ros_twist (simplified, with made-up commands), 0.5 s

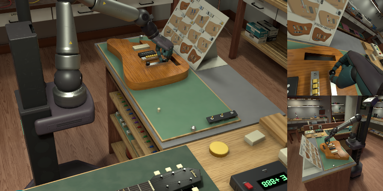R 536 59 940, 0 1 -100, 84 -54 -1, 5, tips 14 33 124, 16 60 125, 7 45 63, -10 42 56, -22 42 51. Base. Camera -184 -1321 1831, 33 74 -58, 92 -39 2

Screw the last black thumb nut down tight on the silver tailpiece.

twist: {linear: {x: 0.000, y: 0.001, z: 0.001}, angular: {x: -0.02, y: -0.02, z: -2.01}}
gripper: {position: 0.000}
thumb: {thumb_x: 0.000, thumb_y: 0.000, thumb_z: 0.000}
index: {index_x: 0.000, index_y: 0.000, index_z: 0.000}
middle: {middle_x: 0.000, middle_y: 0.000, middle_z: 0.000}
ring: {ring_x: 0.000, ring_y: 0.000, ring_z: 0.000}
little: {little_x: 0.000, little_y: 0.000, little_z: 0.000}
cmd_vel: {linear: {x: 0.000, y: 0.000}, angular: {z: 0.000}}
